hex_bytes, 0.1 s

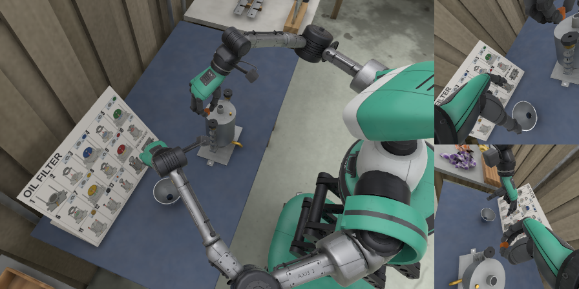R -33 752 580, 0 100 -1, -84 0 -54, 9, tips 15 34 123, 23 58 125, 6 59 125, -10 43 56, -22 42 51. L -156 823 432, 0 100 0, 57 0 -82, 96, tips 15 12 123, 24 -106 124, 6 -106 126, -10 -40 66, -21 -39 60. Base. Camera 1810, 0 85 52, 100 1 0

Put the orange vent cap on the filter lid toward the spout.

80F76C80B7EA7FC6B0FFF8008008008008008008008008008008008008008008007B183190C8027F8743000800800800800800800800800800800800800800800800800800800
